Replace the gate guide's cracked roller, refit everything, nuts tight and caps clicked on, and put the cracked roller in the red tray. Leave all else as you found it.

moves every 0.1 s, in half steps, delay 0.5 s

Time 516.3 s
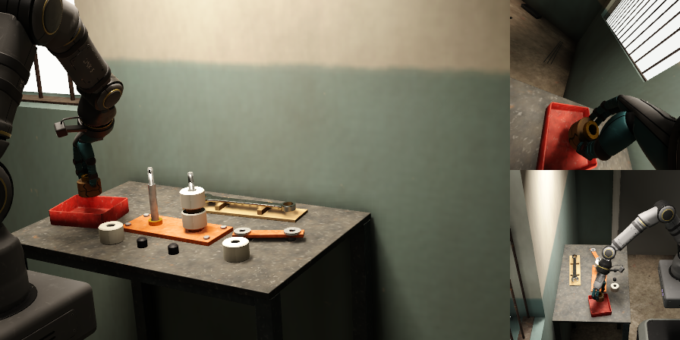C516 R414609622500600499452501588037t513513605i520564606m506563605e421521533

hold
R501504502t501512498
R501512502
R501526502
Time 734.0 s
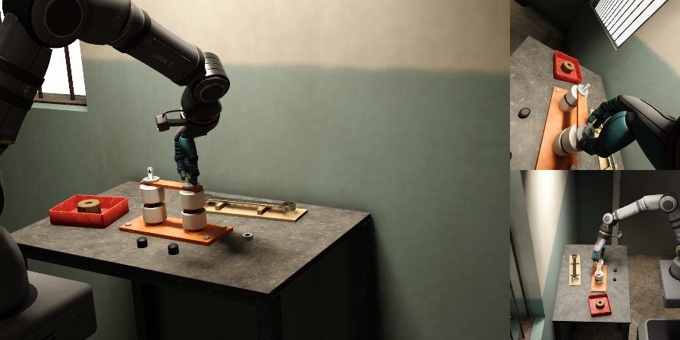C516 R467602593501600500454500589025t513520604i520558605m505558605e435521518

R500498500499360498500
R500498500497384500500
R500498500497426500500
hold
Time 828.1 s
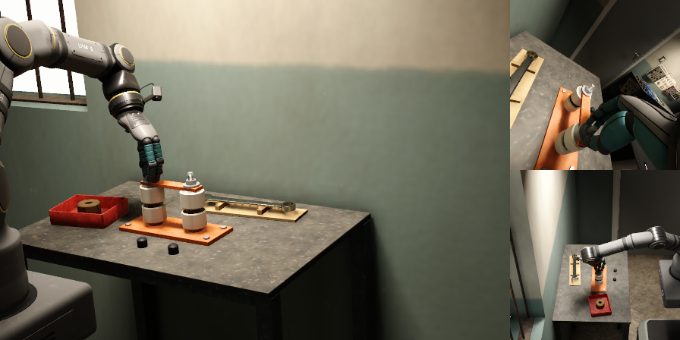C516 R447602604501600500543500410014t509527604i520552605m505555606e403538557

hold
hold
hold
Rt505509498i499495499m500494498
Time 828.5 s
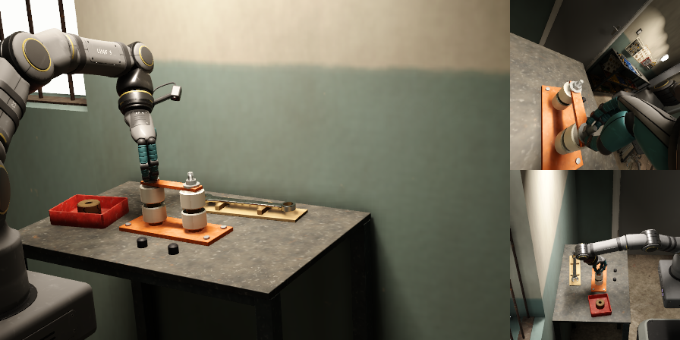C516 R447602604500600500509500400014t507527604i520552605m505555606e409545560

Rt501503499i500499499m500498499
Rt500499500i500501500m500501500
Rt500498500i500502500m500502500
Rt501498500i500502500m500502500
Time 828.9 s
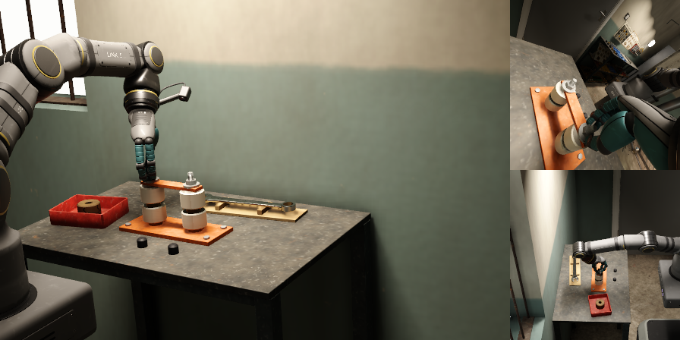C516 R447602604500600500495500400013t507528603i520552605m505555606e411547561

Rt501497500i500503500m500503500
Rt500496500i500504500m500503500
R500500500t501496500
Rt503497501
Rt504498501m501500500
Rt504498501
hold
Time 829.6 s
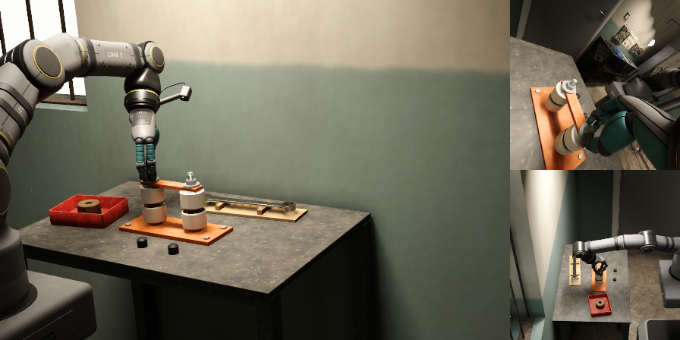C516 R447602604500600500495500400019t507525603i520555605m505557606e412547561

R502498499501492502500
R502500499501456502500t501500500
R502498499500418500500
R500498500500388500500
R499498498499376498500
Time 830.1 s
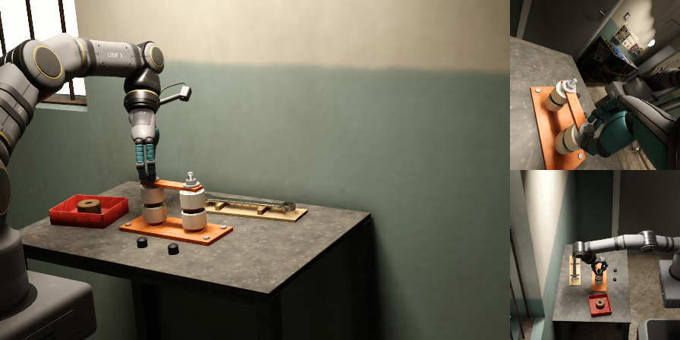C516 R447602604500600500495500400025t511520604i520558605m505559606e412547561

R499498498500372500500
R499498498500370500500
R502498499500370500500
R502498499499372498500
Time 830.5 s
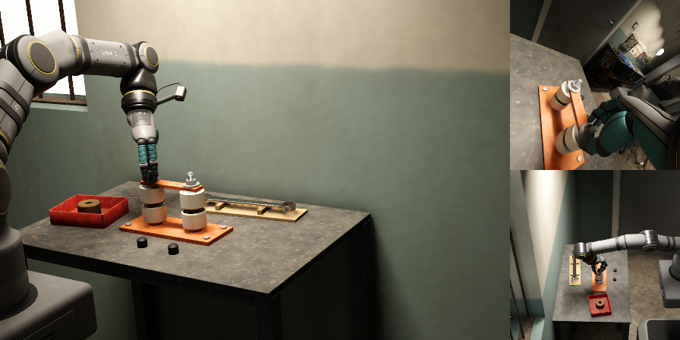C516 R447603605500600500514500401026t512520605i520558605m506559606e408544560

R500500500500372500500
R500500500500372500500
R500500500500372500500
R500500500502382499500
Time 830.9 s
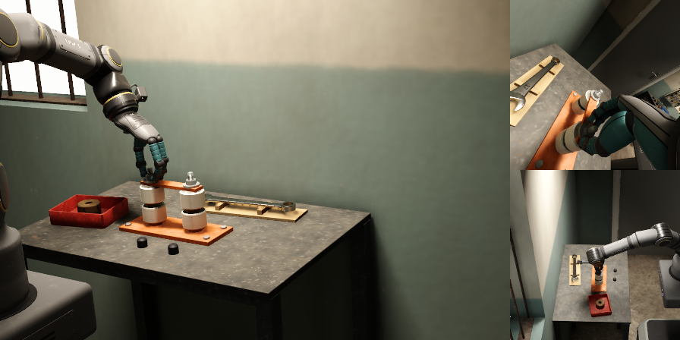C516 R447602604499600500575501434026t512520605i520558605m506559606e398531550

R500500500502416499500
R500498500
hold
hold
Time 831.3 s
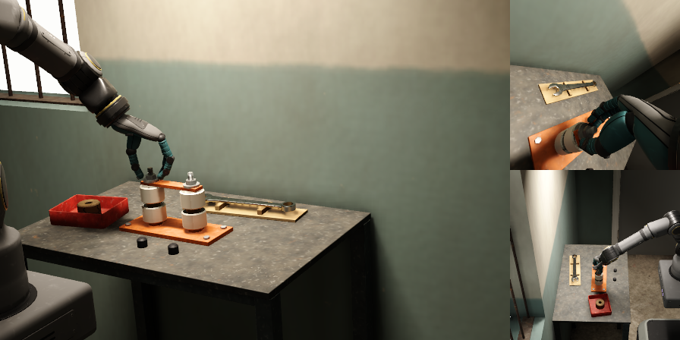C516 R447602604500600499599500510026t512520605i520558605m506559606e399517533

hold
Rt500504500i500497500m500496500
Rt500506500i500491500m500494500
Ri500492500
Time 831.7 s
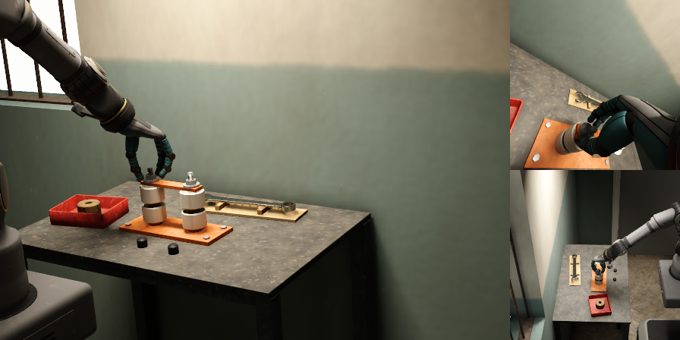C516 R447602604501600500585500553026t512520605i520558605m506559606e402514526

Rt500505500m500499499
Rt500505500i499499500
Rt501503499i499498499m500496498
Rt501506498i499496499m500494499
Rt501506498
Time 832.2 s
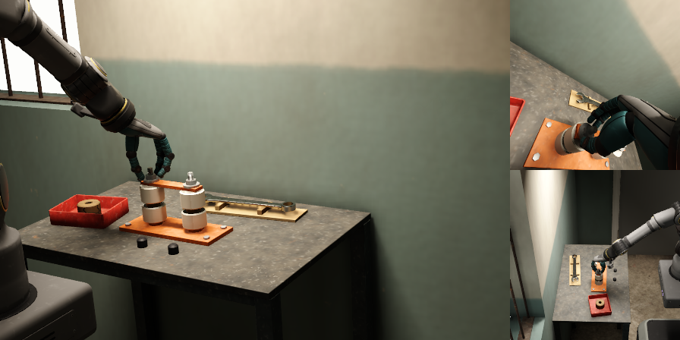C516 R447602604500600500585500553021t512523605i520555605m506556606e402514526

Rt501507498i499495499m500496499
Rt501508498m499496499
R502500499500504500500t501510497i499495498m499495498
R502500499501524502500t501511497i499495498m499494498
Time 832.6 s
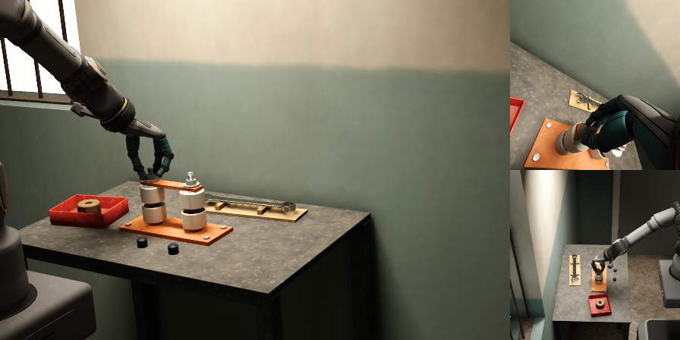C516 R447602604500600500585500553014t512526605i520552605m506554605e402514526

R502500499501546502500t501512496i499494498
R502500499500562500500
R502500499498568501500t502514495i499494498m500493497
R502500499498570501500i499493498m500491496
R502500499500570500500t504515495
R502500499500570500500
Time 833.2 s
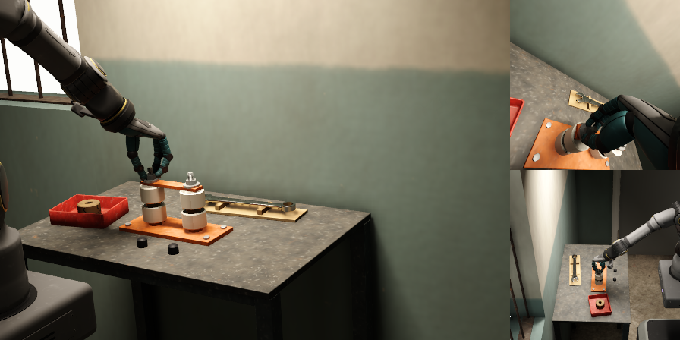C516 R447602604500600500588500548011t512527604i520549605m505552605e401514527

R502500499500570500500t506515495
R503500498500570500500
R502500496500570500500
R500500497500570500500
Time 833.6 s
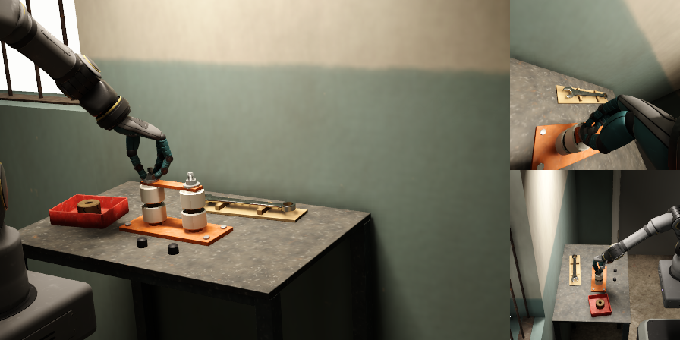C516 R447602605500600500599500517010t510528604i520549605m505553605e399517533

R500500497500570500500t509515495
R500502500501570502500t510515495i497492497
R501502502501570502500
R501500502501570502500
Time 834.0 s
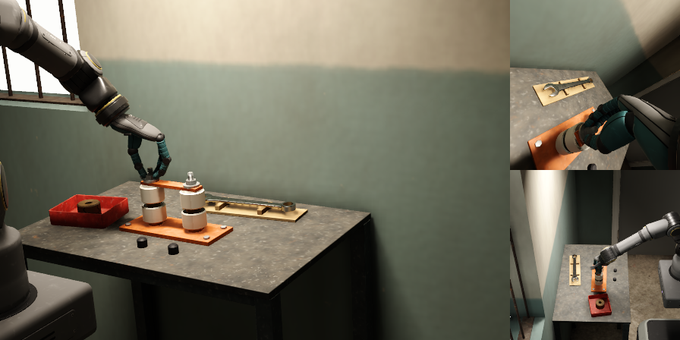C516 R447602605500600500597500477009t509528604i521548605m505552605e397522541

R501502502498570501500t512515495
R500502500498570501500
R500502500498570501500t513515495
R502502499500570500500
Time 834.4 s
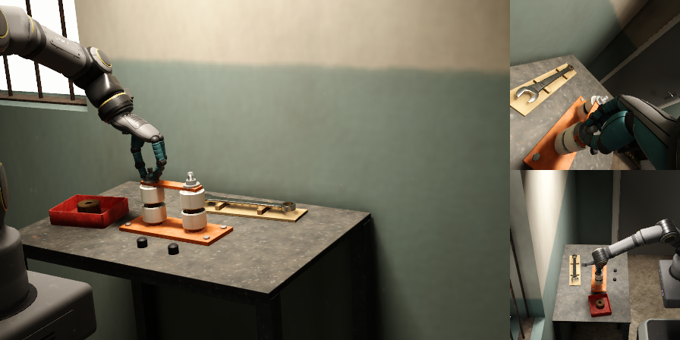C516 R447602604500600500581500441009t507529603i521549605m505551605e397529548

R499502498501570502500
R498502497501570502500t506515495m499489496
R496502498501564502500
R494500499500546500500t498509497m499488495
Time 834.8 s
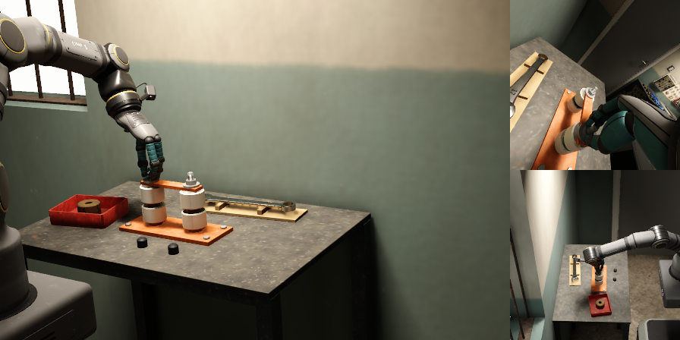C516 R447602604500600500552500415009t507529603i520549605m505552605e401536555

Rt495507498
R492500503501508502500t493508497m500491497
hold
hold
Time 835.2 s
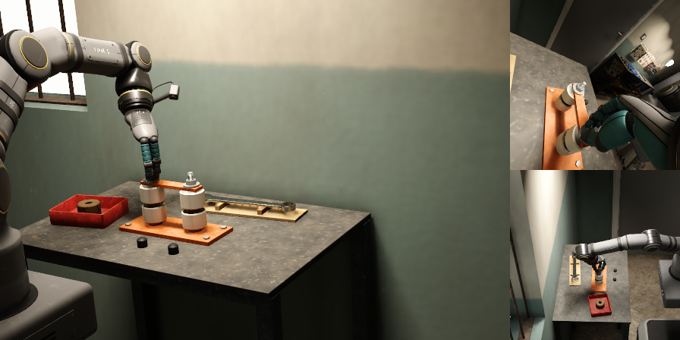C516 R448602604500600500515500401005t519532603i520546605m505553605e408544560

Rt495507497i499495498
Rt494504498i500497499m500493497
Rt493494501i501505500m500500498
Rt492484503i501513501m500507500
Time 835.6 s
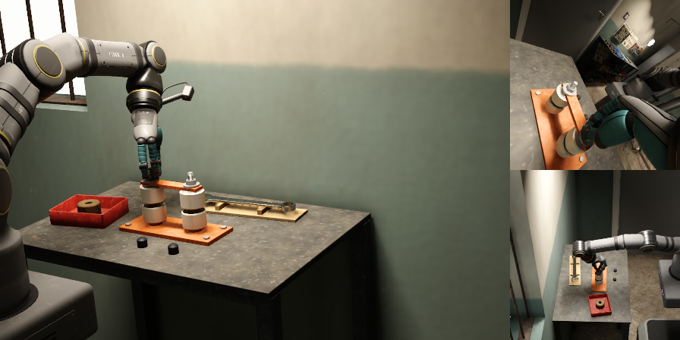C516 R449602604501600500495500400000t521535602i519544604m505551605e412547561

Rt492481503i500514501m500509500
Rt489478503i500512501m500509500
Rt489481501i500506500m500504500
Rt496493500i500502500
Rt501500500
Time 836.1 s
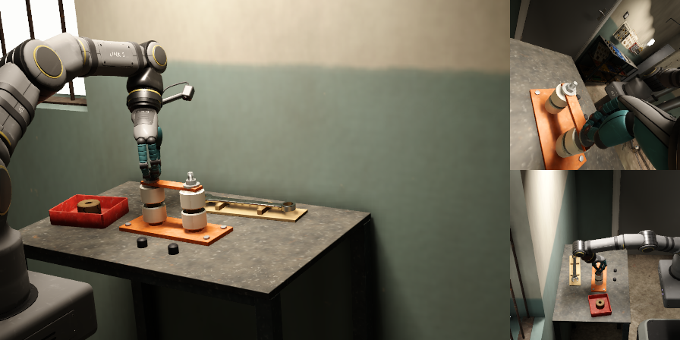C516 R448602604500600500494500400001t521536601i520548604m506552605e412547561

Rt502504500
hold
R502494499t501502500
R502488499
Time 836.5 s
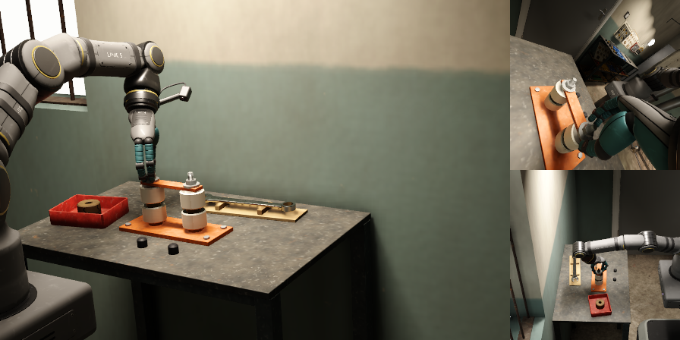C516 R447602605500600500495500400033t511515604i520561605m506561605e411547561

R502476499
R502462499500498500500
R502458499500486500500
R500460500500470500500
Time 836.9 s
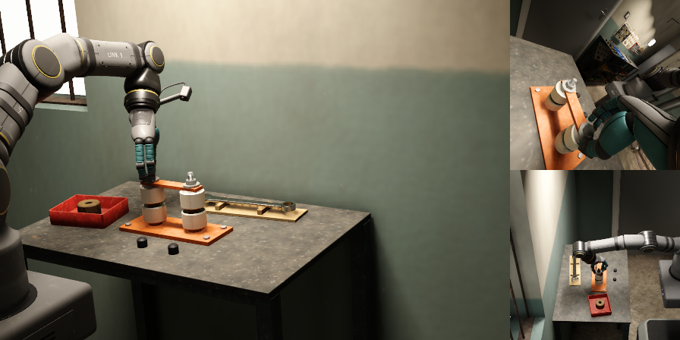C516 R447602604500600500495500400031t512517604i520561605m506561605e411547561

R500472500500446500500
R500484500500426500500
R502492499500412500500
R500496497499404498500
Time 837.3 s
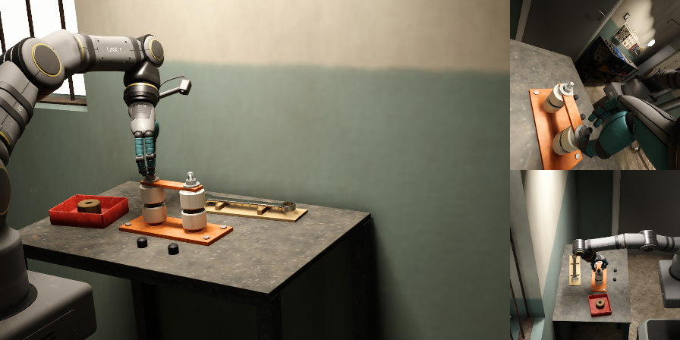C516 R447598604500600500496500400030t513518604i520561605m506561605e412546561

R502498499499402498500
R502498499499400498500
R500498500500402500500
R500498500500402500500
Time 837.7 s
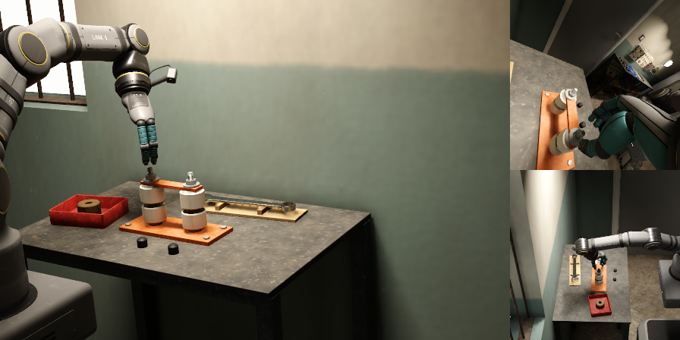C516 R447594605500600501526501403030t513518604i520561605m506561605e407541558

R499500498500402500500
R500500500500402500500
R500500500500402500500
R502500499500402500500
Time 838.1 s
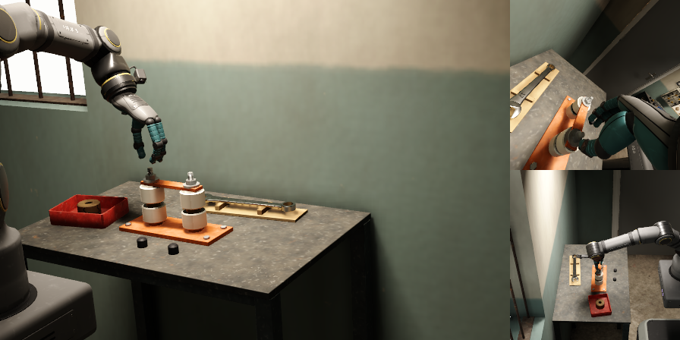C516 R448594604500600500573500432030t513518604i520561605m506561605e399531550

R502500499500402500500
R502498499500402500500
R502498499501402502500
R500498500503402500500
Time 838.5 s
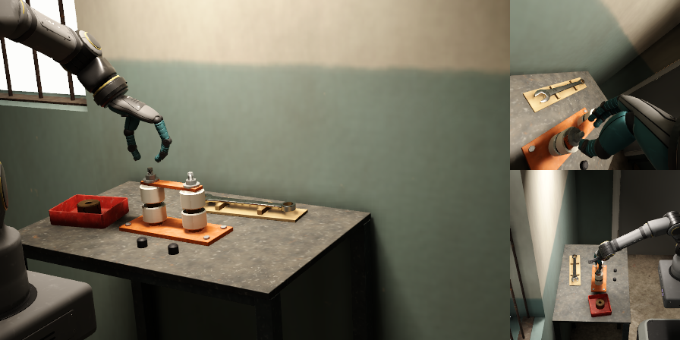C516 R447594604500600500598500481030t513518604i520561605m506561605e397520539

R500500500501404502500
R503498500502410499500
R504498499500414500500
R504498499502416499500e534500485
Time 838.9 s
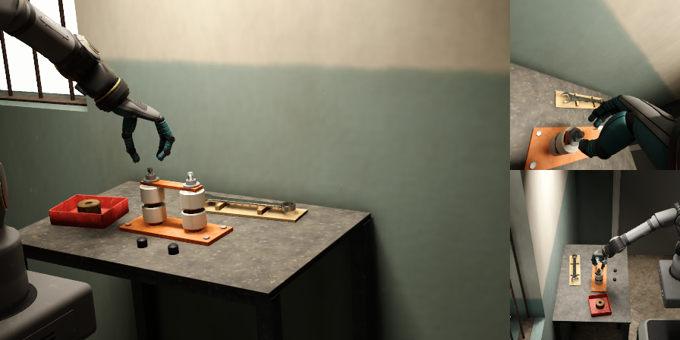C516 R447594604500600499593500536030t513518604i520561605m506561605e401514527

R504498499500416500500
R504498502502412499500
R501498502502408499500
R502498496503408500500
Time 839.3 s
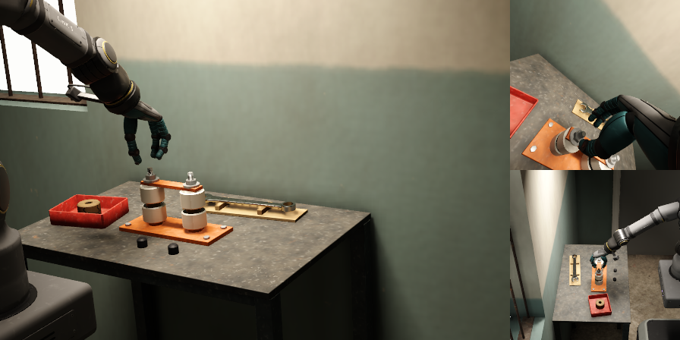C516 R447594604499600499562501579030t513518604i520561605m506561605e405511518

R507498485503414500500
R516498461501434502500
R526500434500454500500
R532512412500476500500
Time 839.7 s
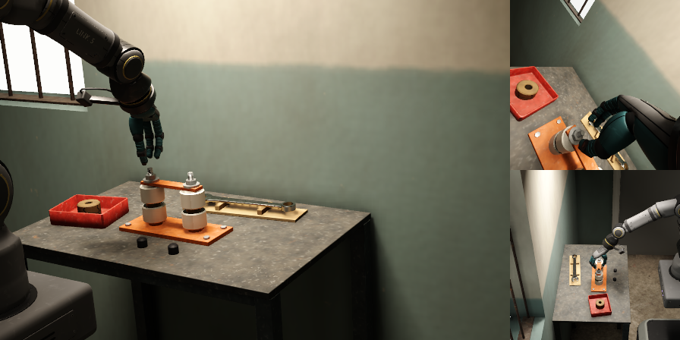C516 R447594604500600499519501598030t513518604i520561605m506561605e410512517

R533526404
R533552406
R531572413
R529586422e532508494
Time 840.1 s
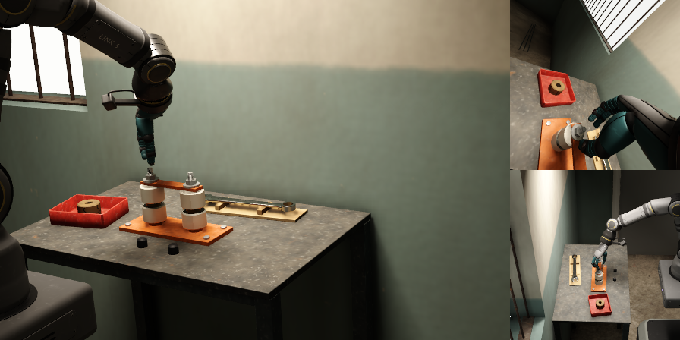C516 R449594601500600500474500597030t513518604i520561605m506561605e416513519

R525588429
R520574443
R515558457
R508534474
